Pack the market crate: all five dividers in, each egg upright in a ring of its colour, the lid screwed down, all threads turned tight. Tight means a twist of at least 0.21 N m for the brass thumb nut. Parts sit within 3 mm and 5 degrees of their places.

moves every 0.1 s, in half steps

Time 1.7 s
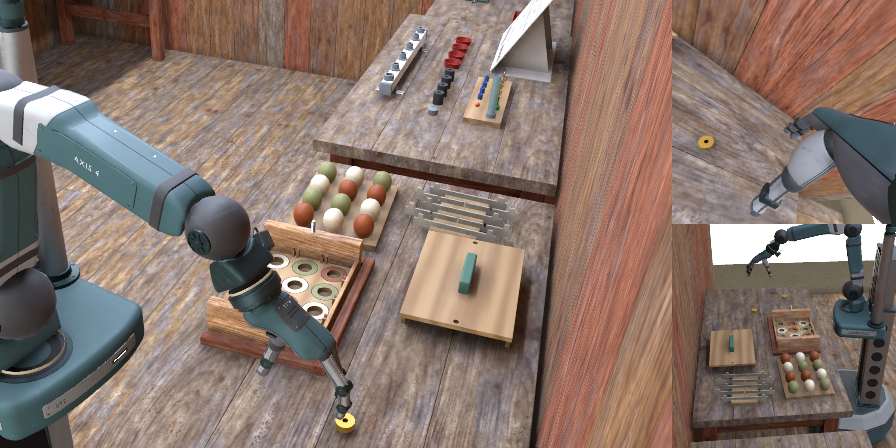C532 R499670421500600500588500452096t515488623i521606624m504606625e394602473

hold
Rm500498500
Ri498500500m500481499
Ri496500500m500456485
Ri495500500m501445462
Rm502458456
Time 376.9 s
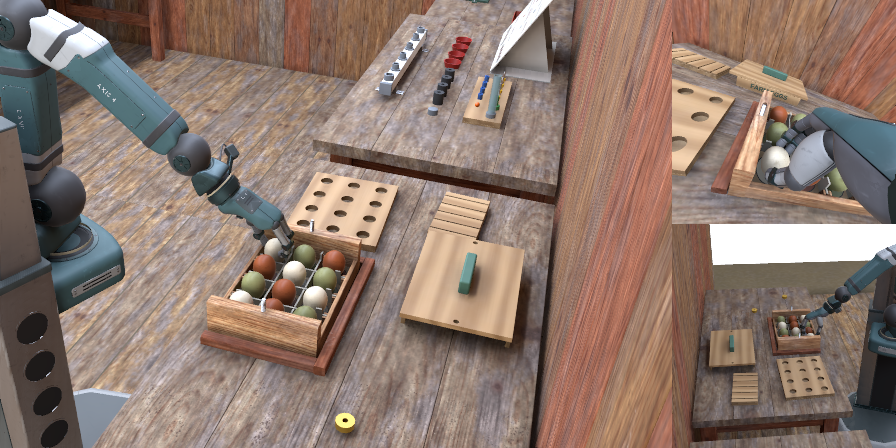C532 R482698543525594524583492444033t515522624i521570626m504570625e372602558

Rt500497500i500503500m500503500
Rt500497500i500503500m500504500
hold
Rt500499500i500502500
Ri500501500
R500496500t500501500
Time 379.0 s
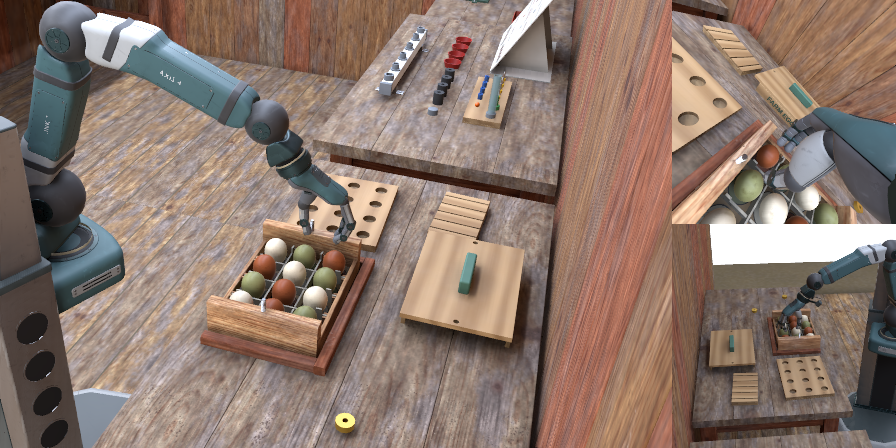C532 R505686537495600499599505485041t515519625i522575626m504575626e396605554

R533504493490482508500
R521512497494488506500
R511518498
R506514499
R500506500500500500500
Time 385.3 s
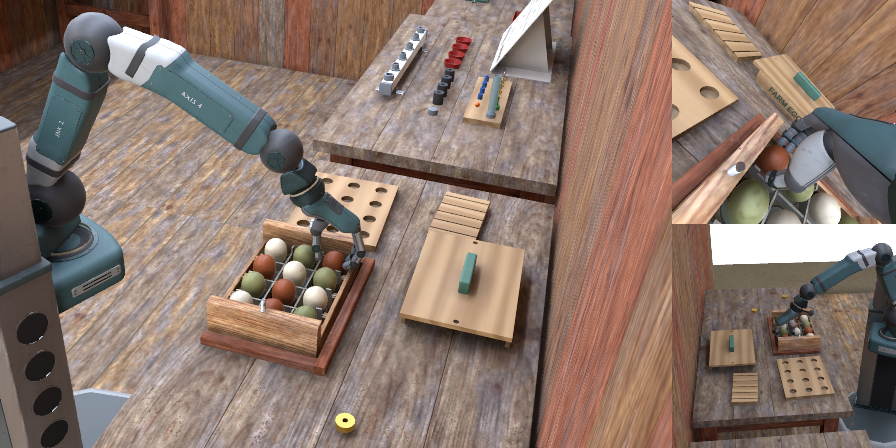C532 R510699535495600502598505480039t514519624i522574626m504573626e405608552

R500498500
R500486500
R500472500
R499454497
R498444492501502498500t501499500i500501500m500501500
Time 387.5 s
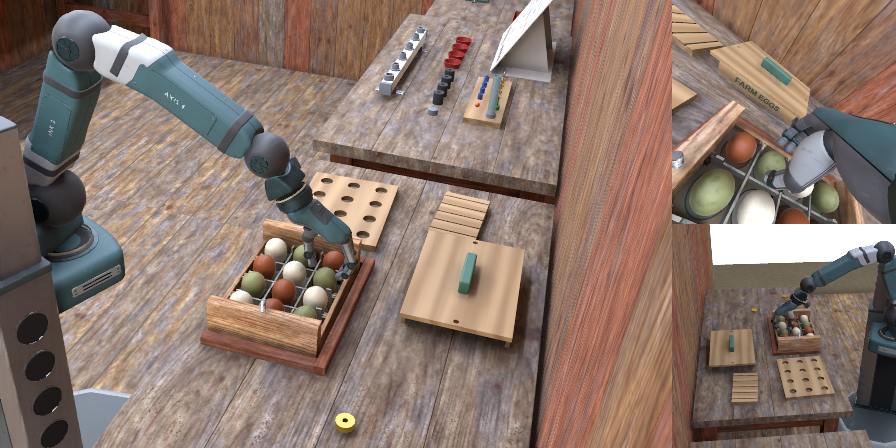C532 R507695522501600508592502461042t515518624i522575626m504575626e401606550

R498522499
R498520499
R501512498
hold
R500502500
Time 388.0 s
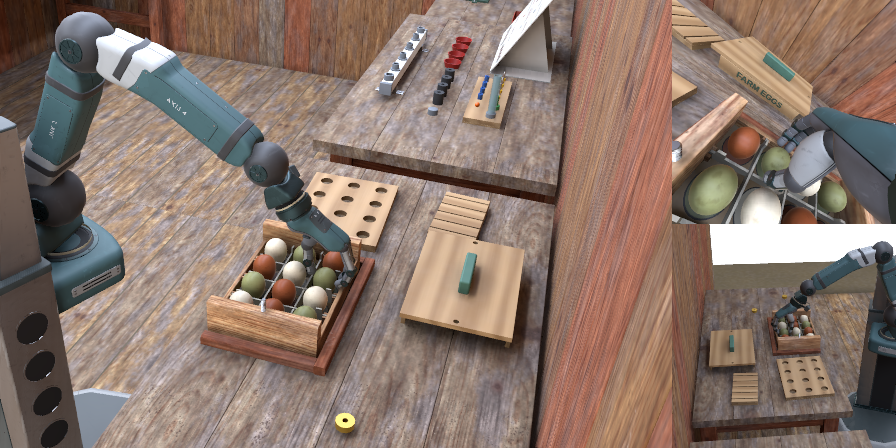C532 R507699522501600507592502461042t515518624i522575626m504575626e402607549

Rt500505500i500494500m500494500
hold
Rt500505500i500494500m500494500
Rt500501500i500498500m500498499
Rt500505499i499496499m500497499
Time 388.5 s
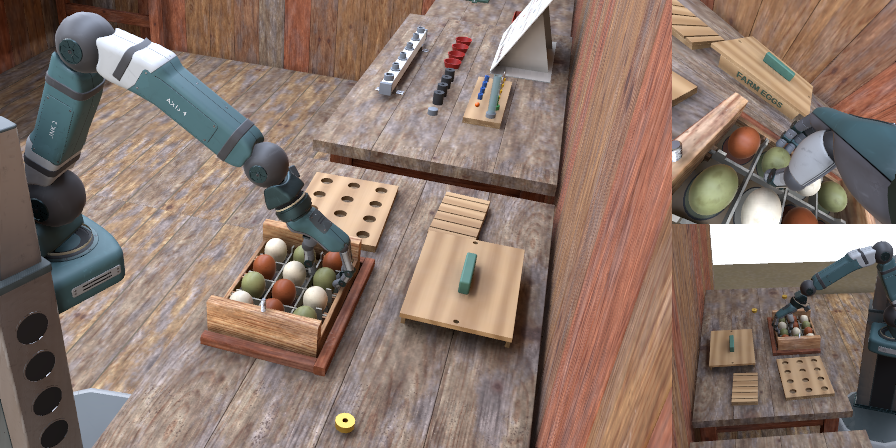C532 R507699522501600507592502461035t515520625i522570626m504571626e402607549

Rt500510498i499494498m500496498
R500498500t501513497i499492498m500495498
R500486500
R500476500501502498500t501513498m500494499
R498480499504506498500
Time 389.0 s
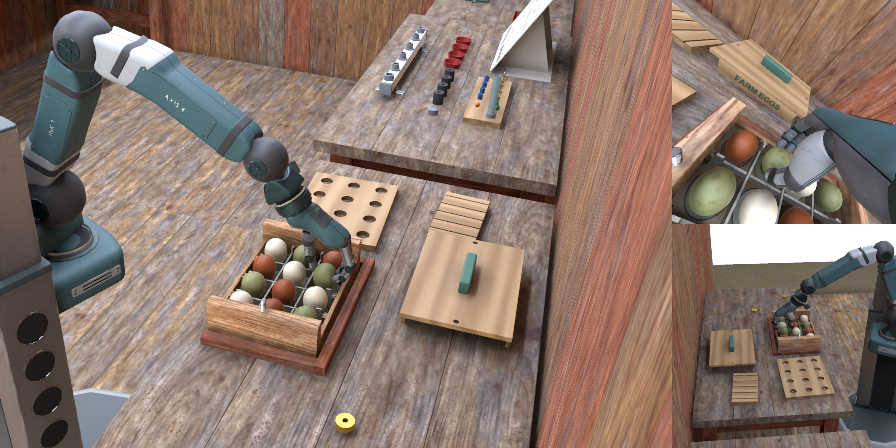C532 R507696522502600508592502460033t515522624i521569625m504571626e401606549

R498490499504508498500t500508499i500495499m500496499
R499498497506508499500
R499500497506510499500t500509498
R499500497505510496500
R498500496505510496500
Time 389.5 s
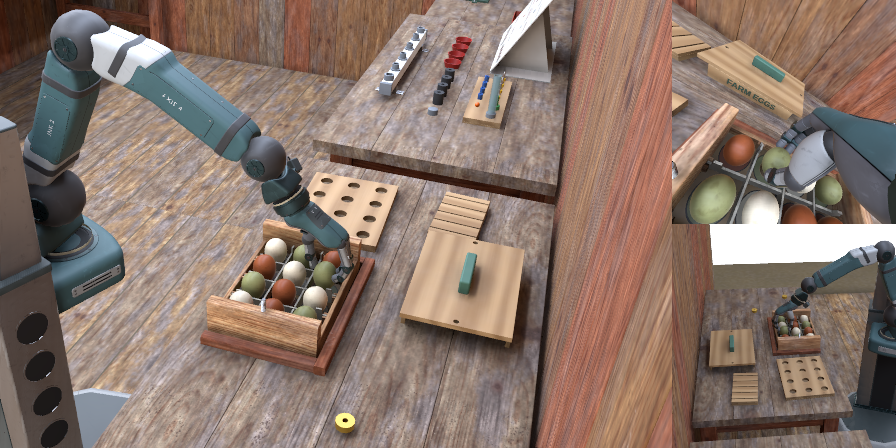C532 R506695522505599513588502453034t515521624i521569625m504571626e400606549

R498500496505510496500
R499500497507510497500
R498500499506508499500
R498500499504506498500
hold
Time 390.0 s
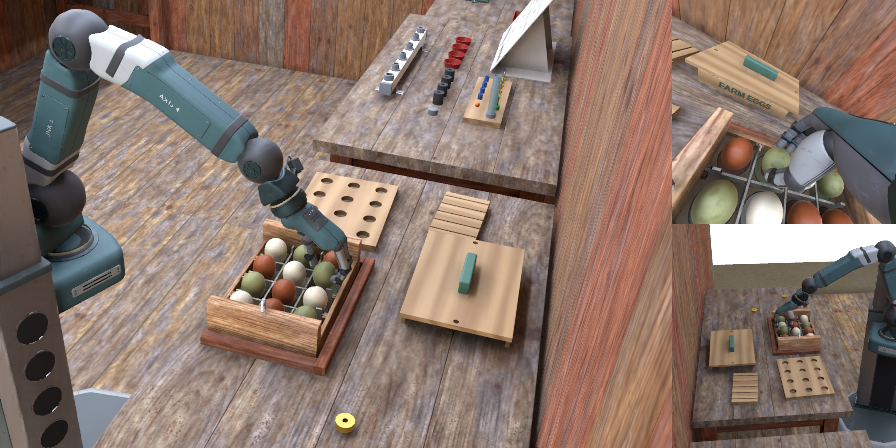C532 R506695521508598517585502447034t515521624i521569625m504571626e400606549

hold
hold
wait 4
R500508500498500499500
R500514500498498499500
R500516500498498499500
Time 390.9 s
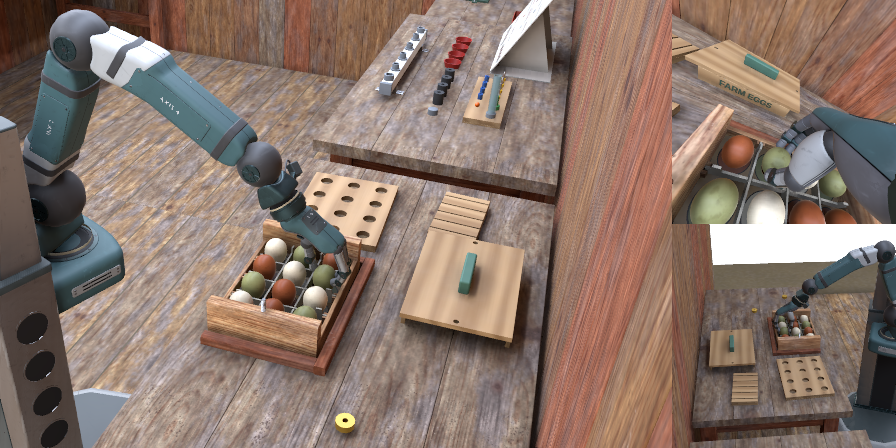C532 R506697521508598516585501447034t515521624i521569625m504571626e400606549

R500512500
hold
R500502500t499507499i500496499m501497499
Rt500502500i500499500m500499500
Rt500499500i500501500m500501500
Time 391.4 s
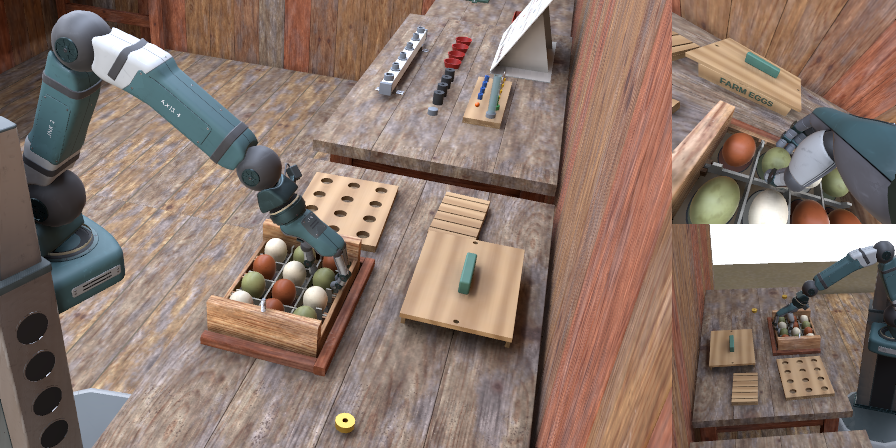C532 R506699521509598516585501448035t515520625i521569625m504571626e401606549

Rt500497500i500503500m500503500
Rt500497500i500504500m500504500
hold
Rt500499500i500503500
Rt500501500
R500498500
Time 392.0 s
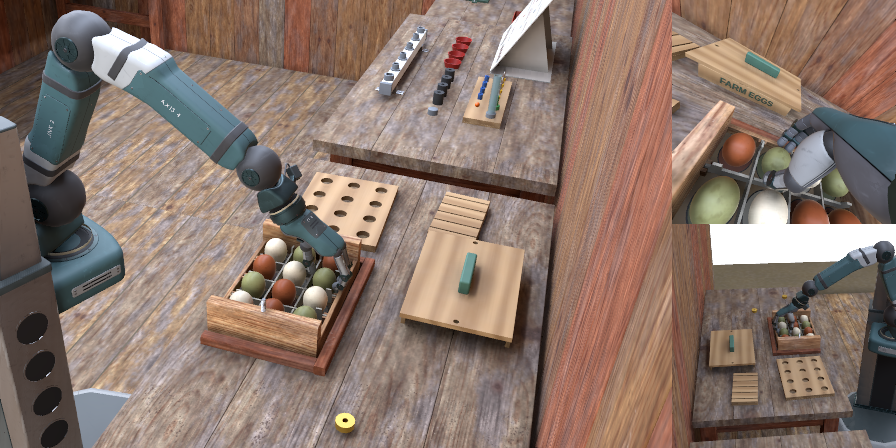C532 R506699521509598516585501448042t515518625i521575625m504575626e401606549

R500486500m500500499
R500472500
R497454501
R491444503499500497500
R465454510500504493500
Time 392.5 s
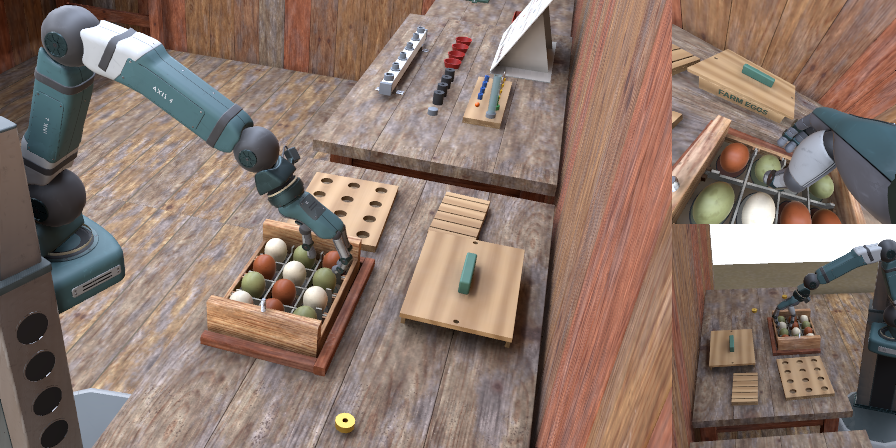C532 R505689522510598516585499447041t515519625i521575625m504575625e396605551

R437474518502506489500
R413488526502508487500
R401498530503510485500
R405502528503510485500
R420504523502508487500
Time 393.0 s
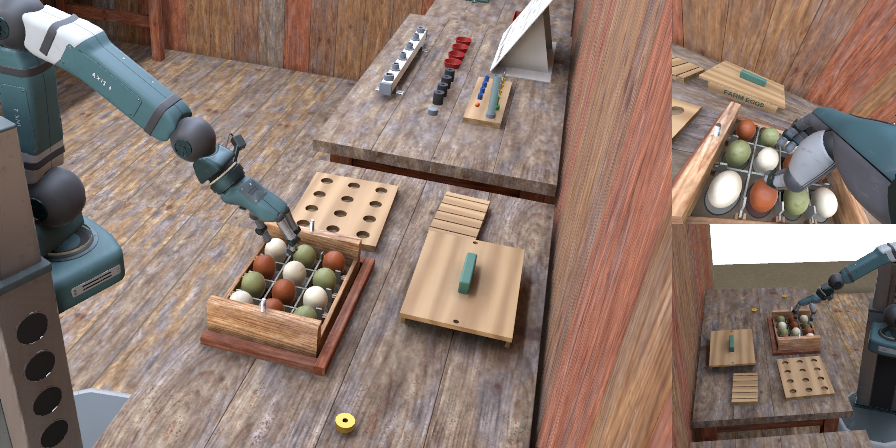C532 R482686528525595516580489440041t515519625i521575625m504575625e371602559

R447512515
R474520507501502498500
R493516503
R499506502500500500500
hold
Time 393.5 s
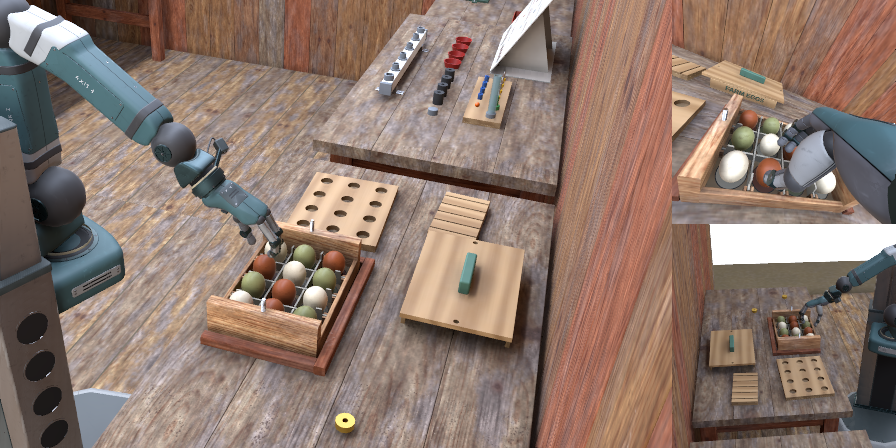C532 R477689530528595516578487439041t515519625i521575625m504575625e364603561

hold
hold
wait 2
R503516499
R504530498
R504534498
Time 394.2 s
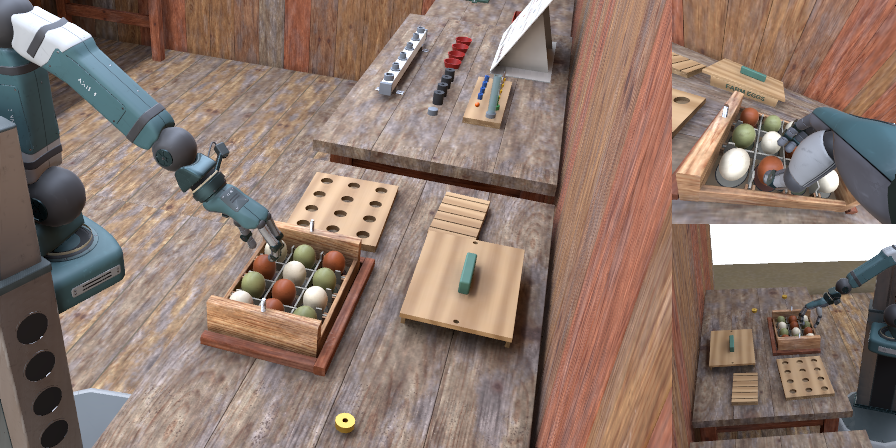C532 R477693530527595516579488439041t515519625i521575625m504575625e366602560

R501528498
R500524500
R500520500
R500512500
R500506500
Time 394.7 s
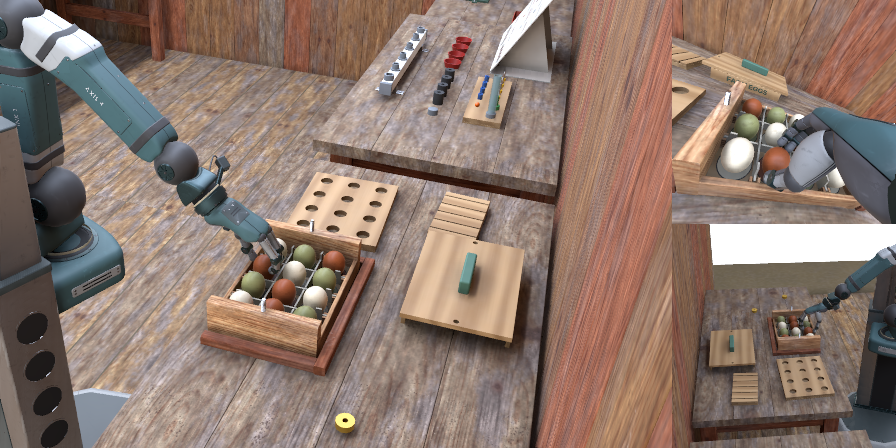C532 R478698530528595516578488439041t515519625i521575625m504575625e370602559

hold
hold
Rt500505500i500495500m500496500
hold
Rt500505500i500495500m500496500
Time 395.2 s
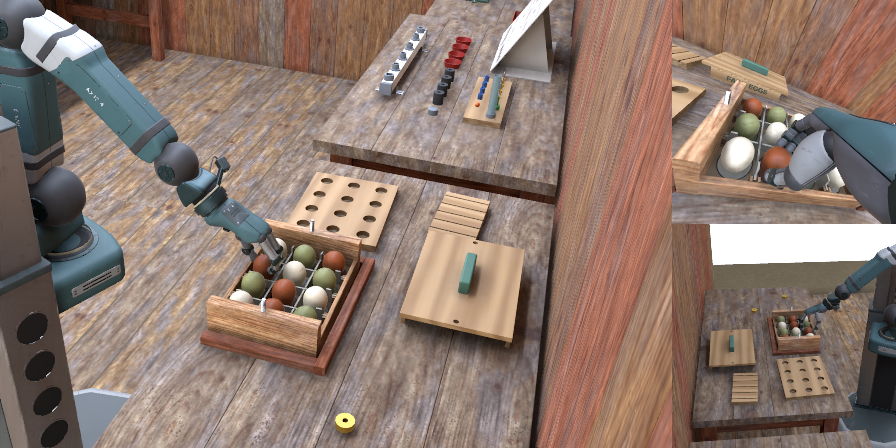C532 R478699530528595516578488439036t515521625i521572626m504572625e371602559

Rt500500499i500499500m500495500
Rt500505499i500497499m500499500
Rt501510498i500494498m500499499
R500498500t501512498i499493498m500499499
R500488500m500498499
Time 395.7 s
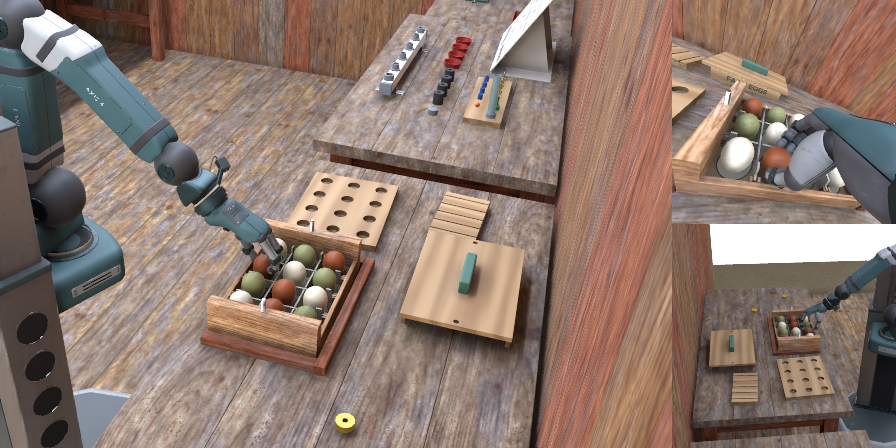C532 R478698530527595516578488439033t515523624i521570625m504572625e371602559

R500480500m501497499
R498482499503502502500i500493499
R501490498505504503500
R504494498507504504500t501512498i500492499
R502498497506504506500
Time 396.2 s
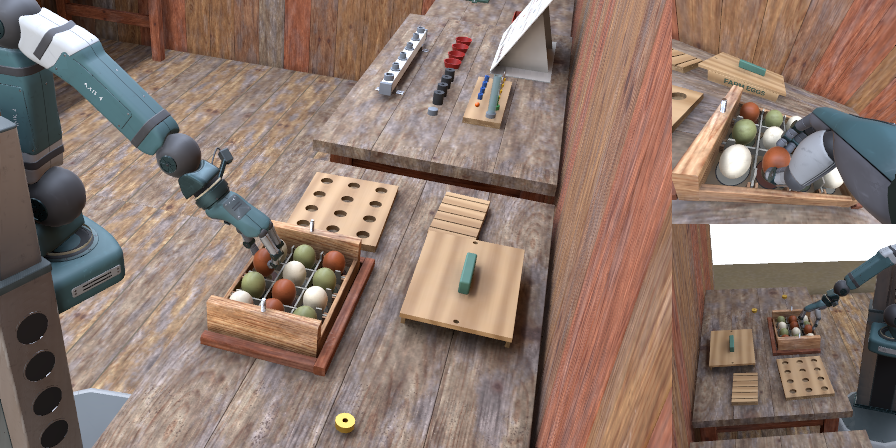C532 R478695529525595519577492437033t515523624i521570625m504572625e369602560

R502500497506504506500m500496499
R502500497505504503500
hold
hold
hold
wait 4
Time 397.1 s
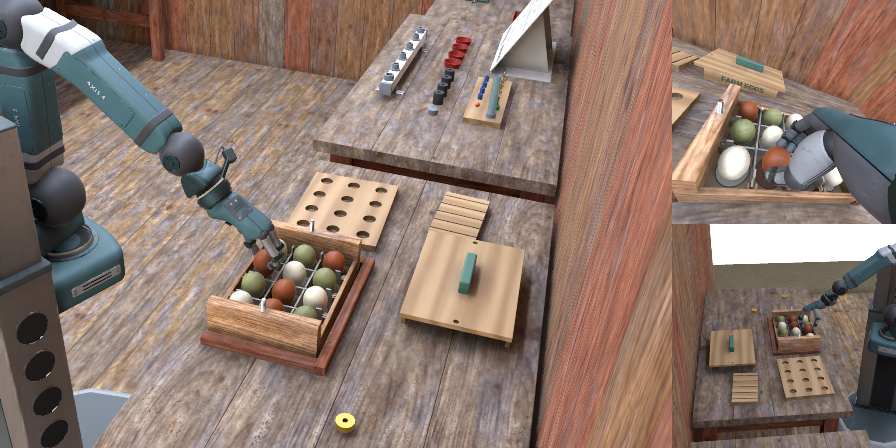C532 R478695529524595521576495435033t515523624i521570626m504571625e370602559

R499508502498498499500
R498514503
R498516503498498499500
R499512502
R500506500
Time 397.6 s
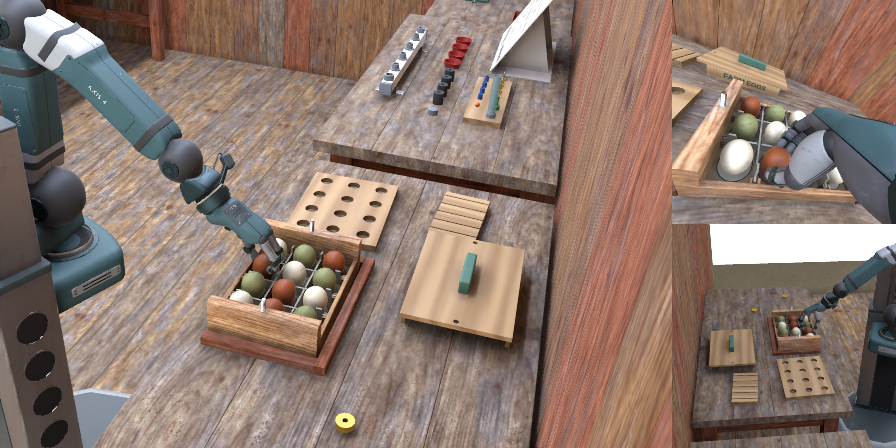C532 R478698530524595520577494436033t515523624i521570626m504572625e371602559

R500502500t501509498i500494498m500497499
R500502500t500503500i500498500m500499500
Rt500499500i500501500m500501500
Rt500497500i500503500m500503500
Rm500503500
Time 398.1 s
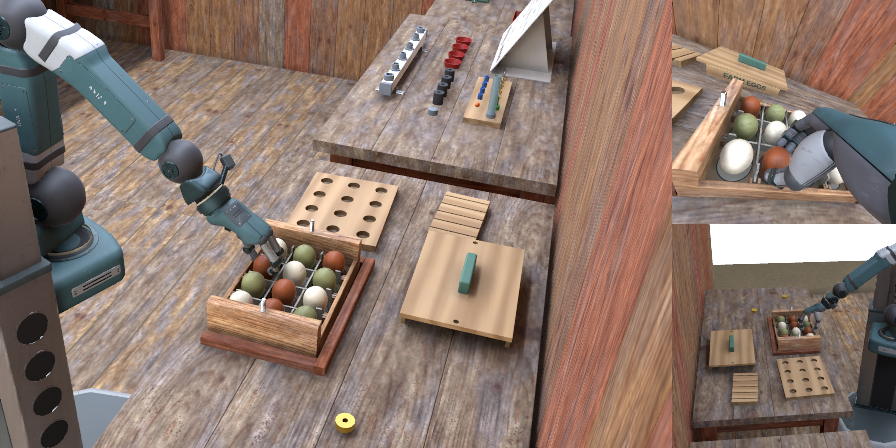C532 R478698529524595520577494436037t515521625i522573626m504574625e372602559

hold
R500498500m500499500
R500488500t500499500i500501500
R500474500m500499500
R500458500i499500500
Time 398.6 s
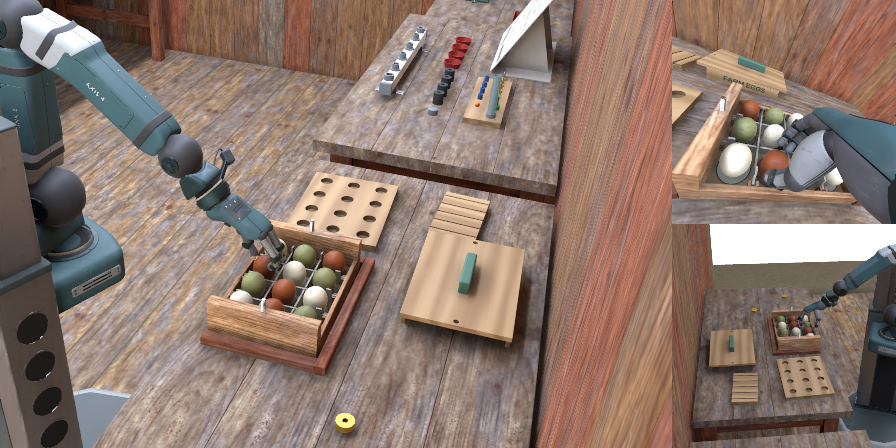C532 R478695530524595520577494436039t515520625i522574625m504574625e370602559

R499450494499500502500
R493458478496500502500
R488472461492502502500t500499500i500501500m500502500
R485488447489502502500
R484500444489502505500
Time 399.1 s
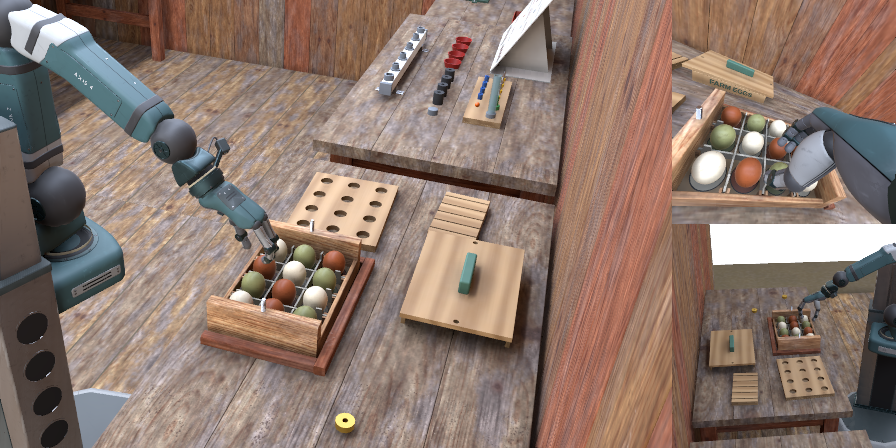C532 R475687521522597513576491436041t515519625i521575625m504575625e366602562

R489512459493502503500
R494518479
R496514492497500501500
hold
R498500499500500500500
R500500500
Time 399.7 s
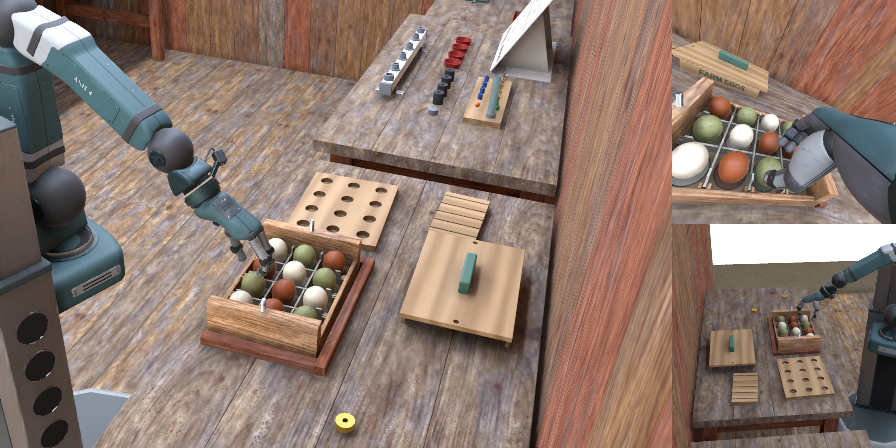C532 R474690517522597511576490435041t515519625i521575625m504575625e368602561

hold
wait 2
R501516498
R501530498
R499532497497498501500
R499526497
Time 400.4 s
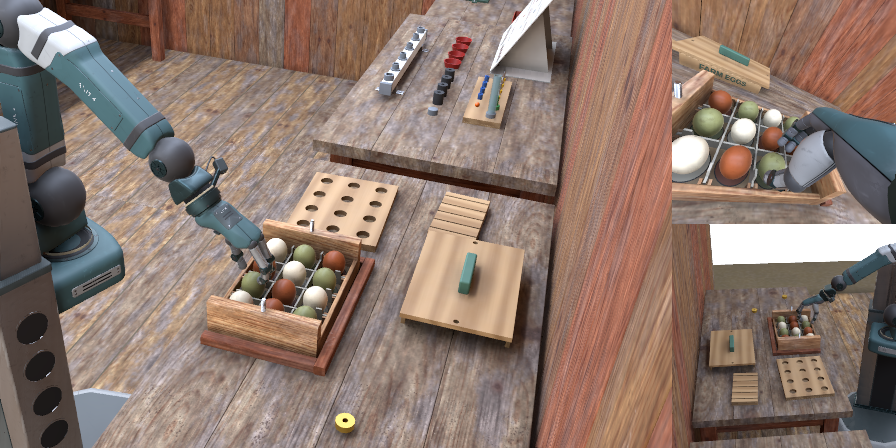C532 R474695516521597510576490436041t515519625i521575625m504575625e370602560

R499524497500500500500
R501520498
R500512500
hold
hold
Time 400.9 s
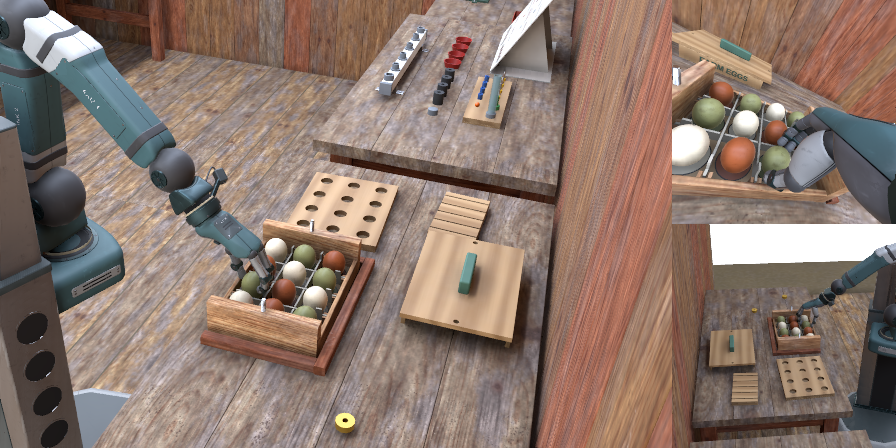C532 R474699516521597510576490436041t515519625i521575625m504575625e373602559

Rt500506500i500495500m500496500
hold
Ri500495500m500496500
Rt500501500i500499500m500501501
Rt500506499i500497499m500499500
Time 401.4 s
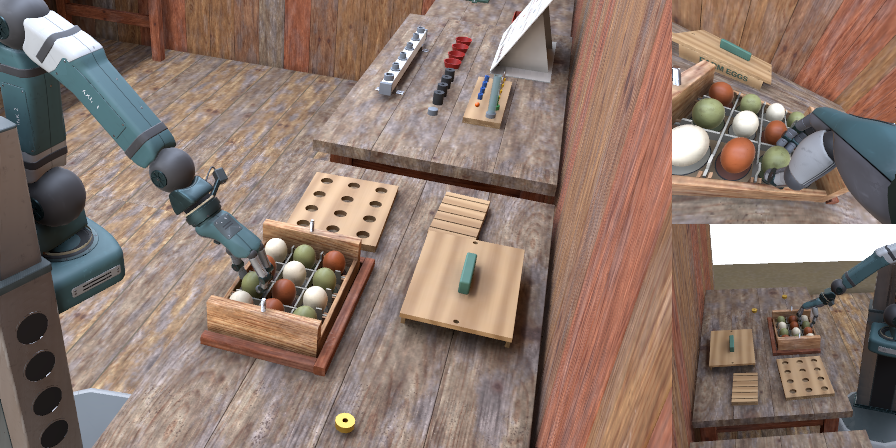C532 R474699516521597510576490436036t515521625i521572626m504573626e373602559

Rt501510498i500494499m500498500
Rt501513497i500492498m500496499
R500488500
R499476497501502498500t501513497i499491498m500496498
R499480497504506498500
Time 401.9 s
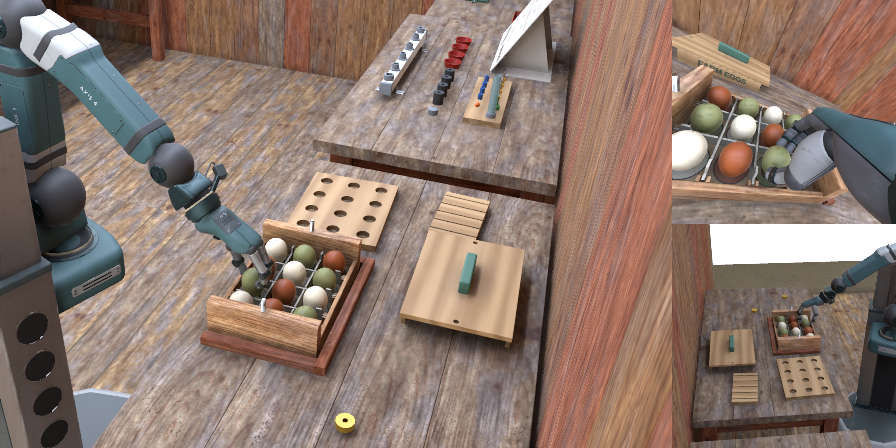C532 R474696516522597510575490435033t515523624i521571625m504572625e371602559

R499492497507508500500m500496499
R499498497507508500500
R499500497507508497500
R498500499507510497500
R499500497508510498500
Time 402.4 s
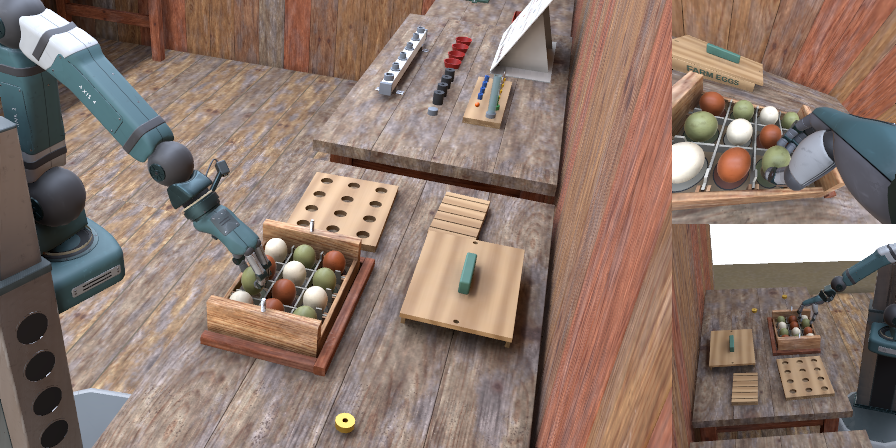C532 R474695515524596515569494428033t515523624i521571625m504572625e371602560

R499500497508508498500
R499500497506508499500
hold
hold
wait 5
R499504502497498501500
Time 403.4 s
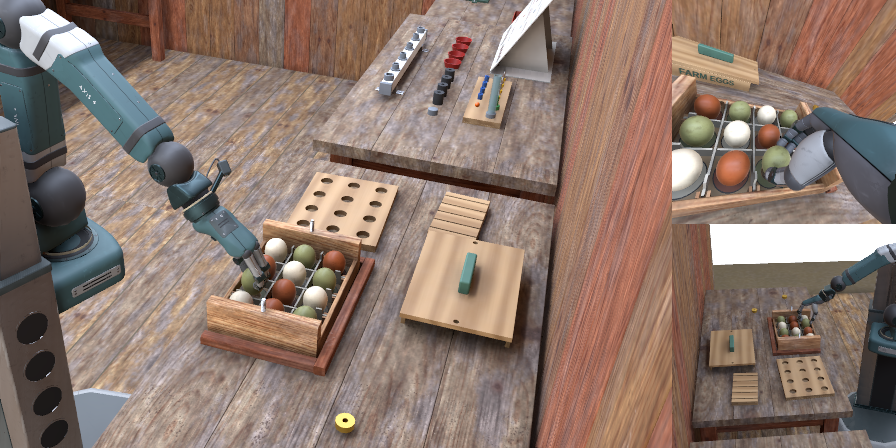C532 R474695515526595517566496425033t515523624i521571625m504572625e371602559

R499508502497496501500
R499510502497496501500
R499512502497496501500
R499512502
R500508500t500512497i500491498
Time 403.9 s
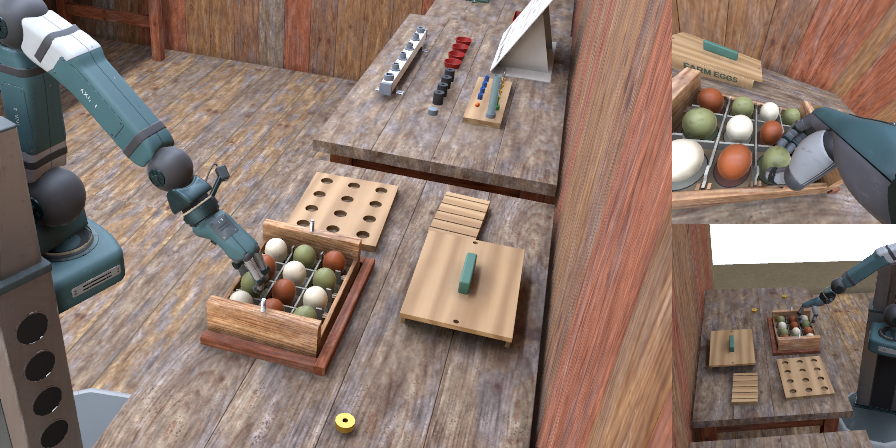C532 R473698515525596516569494428033t515523624i521571625m504572625e372602559

R500504500
R500502500t500509498i500493499m500497499
R500502500t500503500i500498500m500499500
Rt500499500i500501500m500501500
Rt500497500i500503500m500503500
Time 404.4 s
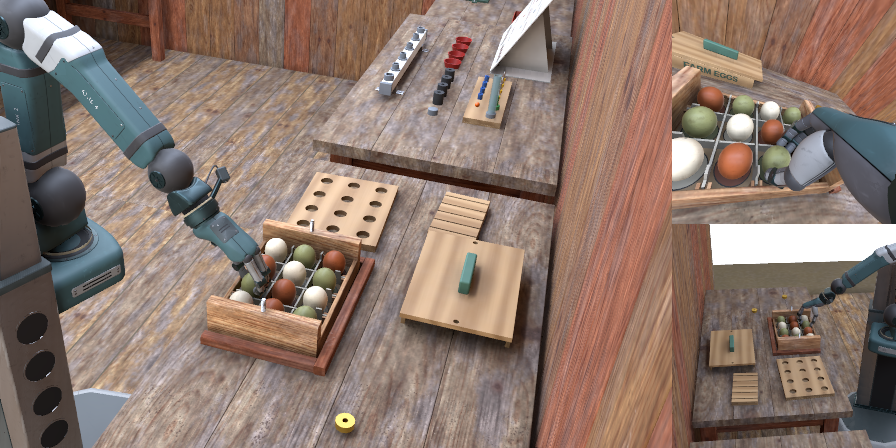C532 R474699515525596516569494428035t515522624i521572626m504573625e373602559

hold
hold
R500498500m500499500
R500486500t500499500m500499500
R500474500
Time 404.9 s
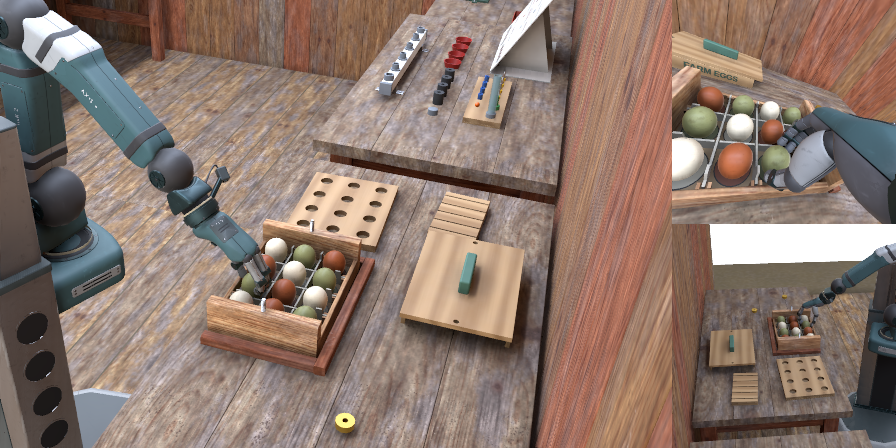C532 R473698515525596516569494428039t515520624i521574625m504574625e372602559

R500458500
R501444498m500501500
R505434496499498504500
R511436491499494509500
R524452482497490515500
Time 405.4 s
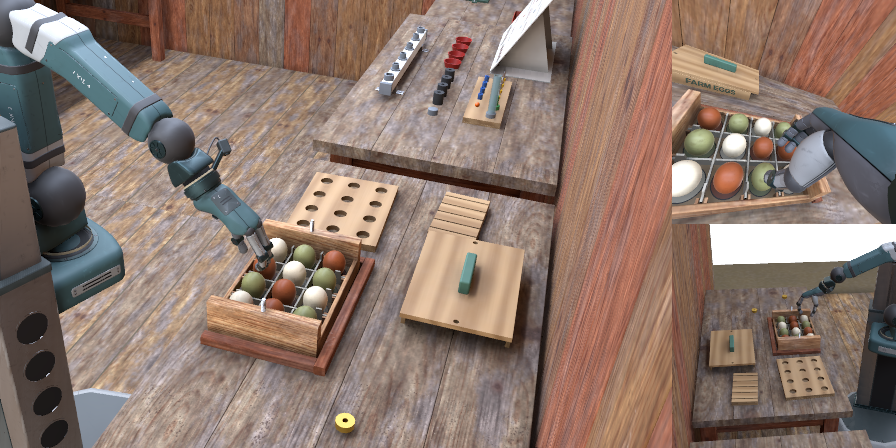C532 R474683514522596516570496429040t515519624i521574625m504575625e367602562

R537472474496486521500
R544484467497482527500
R546486463497480527500
R546488463497478527500
R546488463500478526500
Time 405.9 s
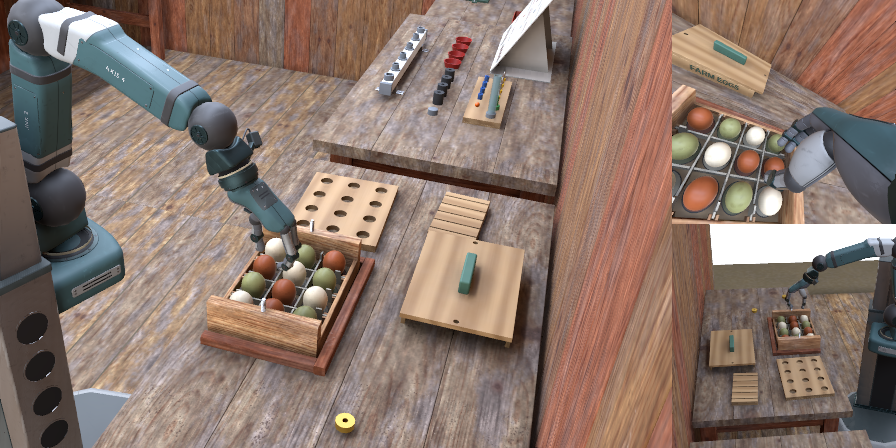C532 R484678506497599514580511441041t515519624i521574625m504575625e385603552

R544490467501480524500
R539490471500482522500
R526492479500486514500
R516496487499490509500
R506498494
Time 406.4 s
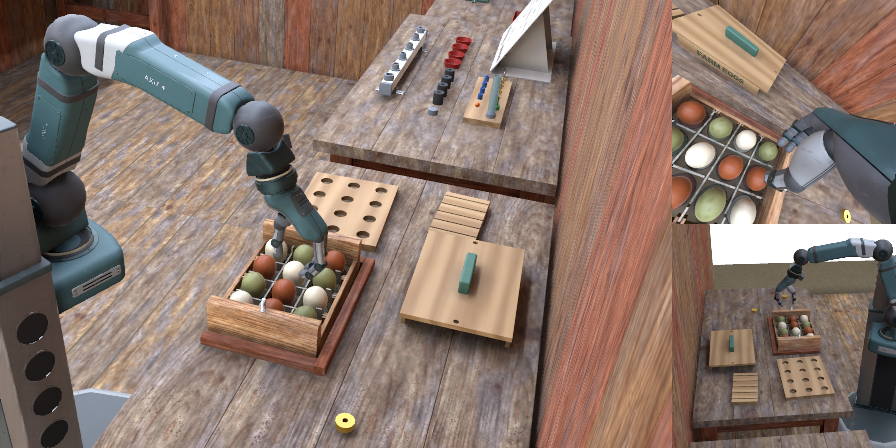C532 R492676499478597513585526454041t515519624i521574625m504575625e400607544

hold
R500500500500500500500
hold
hold
hold
hold
